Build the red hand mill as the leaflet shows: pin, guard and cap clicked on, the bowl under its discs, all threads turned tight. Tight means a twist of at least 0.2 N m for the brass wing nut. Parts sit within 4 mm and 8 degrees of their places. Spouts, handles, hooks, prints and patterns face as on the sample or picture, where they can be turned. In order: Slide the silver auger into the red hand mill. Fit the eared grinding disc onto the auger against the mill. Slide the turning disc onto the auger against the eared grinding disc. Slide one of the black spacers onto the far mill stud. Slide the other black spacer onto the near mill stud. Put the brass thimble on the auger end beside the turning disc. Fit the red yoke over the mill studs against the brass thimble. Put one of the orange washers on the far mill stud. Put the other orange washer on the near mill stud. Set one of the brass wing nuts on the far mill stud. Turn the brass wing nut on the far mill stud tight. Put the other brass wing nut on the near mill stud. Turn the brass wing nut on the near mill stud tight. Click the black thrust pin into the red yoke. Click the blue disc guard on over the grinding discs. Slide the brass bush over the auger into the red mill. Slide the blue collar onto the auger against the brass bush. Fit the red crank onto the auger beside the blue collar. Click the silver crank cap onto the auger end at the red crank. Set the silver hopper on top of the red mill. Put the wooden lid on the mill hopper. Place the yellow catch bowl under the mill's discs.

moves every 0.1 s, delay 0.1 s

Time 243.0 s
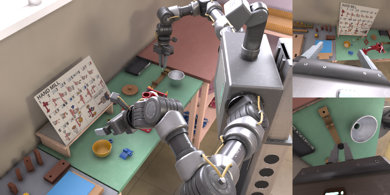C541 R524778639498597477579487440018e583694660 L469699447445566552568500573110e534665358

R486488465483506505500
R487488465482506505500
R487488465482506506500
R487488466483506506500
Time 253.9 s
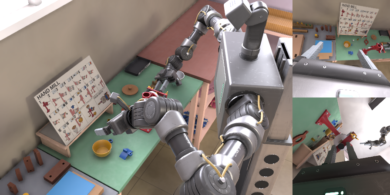C541 R515769572457517411574450455032e585710658 L469699447445566552568500573110e534665358

hold
R506500510
R512499520
R515497522501499501500
R513495517502497502500
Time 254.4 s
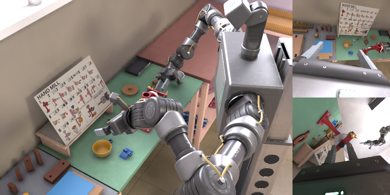C541 R518769578457517411574450455032e589706659 L469699447445566552568500573110e534665358

R509491507505495503500
R503486496507493504500
R500481487509491506500
R499478482510489507500
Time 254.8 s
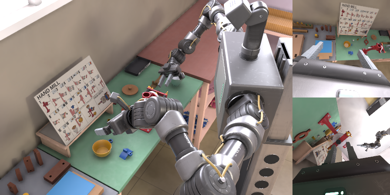C541 R521764579464522409580458458032e591701660 L469699447445566552568500573110e534665358

R498476480511488507500
R497475480511488507500
R498475480511487508500
R498476481512487508500
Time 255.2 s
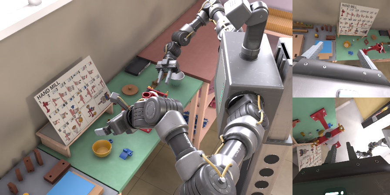C541 R520755572475532409589471465032e589699660 L469699447445566552568500573110e534665358

R498476480512488508500
R498476480512488507500
R497478480512487507500
R495482479511487507500
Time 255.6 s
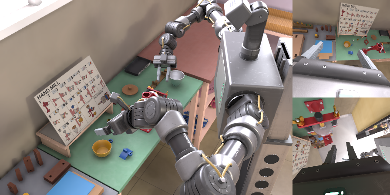C541 R520745563487546412597487479032e581697660 L469699447445566552568500573110e534665358

R494487478511488507500e459493490 L500500500
R493493477512488507500e452491487
R491499476512487507500
R489504474512487506500
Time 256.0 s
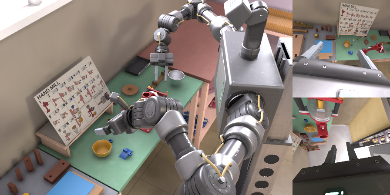C541 R517739554497560420600500496032e563694656 L469699447445566552568500573110e534665358

R487509473512488506500
R486515473512488506500
R485520472512487506500
R484523471512488506500
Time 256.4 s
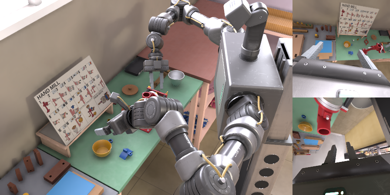C541 R512743543505573432598508516032e540692644 L469699447445566552568500573110e534665358

R483525470513488507500
R482525470513488507500
R482524470512488506500
R483524471512488506500e464493445
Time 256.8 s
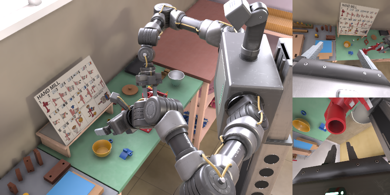C541 R504753530509585448593512536032e519691624 L469699447445566552568500573110e534665358

R483525472513488506500
R482524472513488506500
R482524471512488506500
R481523471512488507500
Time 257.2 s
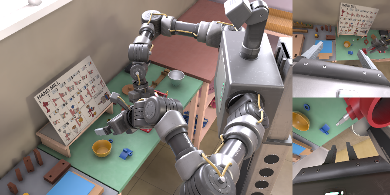C541 R497764518510594467583510554032e506689599 L469699447445566552568500573110e534665357

R482523472512488507500
R482523472512488506500
R483522474512489506500
R484521476511490506500
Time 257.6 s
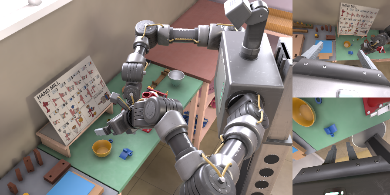C541 R489774506506599485571506570032e500689572 L469699447445566552568500573110e534665358

R487523481508492504500
R491526487505494503500
R495524493503497502500
R498517498
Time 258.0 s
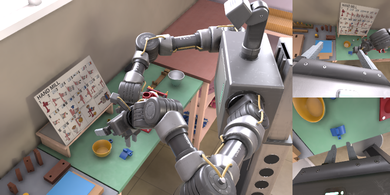C541 R483784497501600499561500579032e501692551 L469699447445566552568500573110e534665358

R500509500
hold
hold
hold
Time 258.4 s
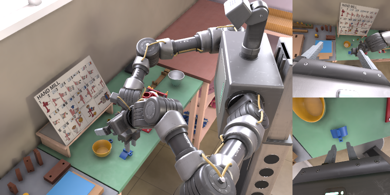C541 R483789497500600500561500579032e502695549 L469699447445566552568500573110e534665357

hold
R499509500500499500500
R499518500500498500500
R500523500
R499522500
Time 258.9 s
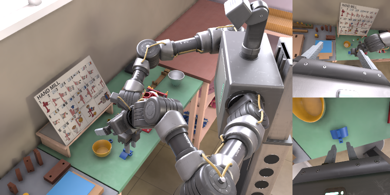C541 R482793497501600500560500580032e502698548 L469699447445566552568500573110e534665357

R499518500500500501500
R500513500
R501508500
hold
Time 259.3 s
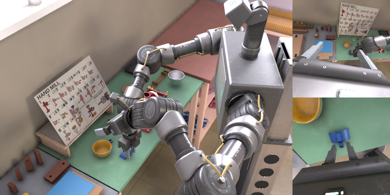C541 R482800496500600500559500581032e503703546 L469699447445566552568500573110e534665357

hold
hold
R500499501500500500468
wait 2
R500500500
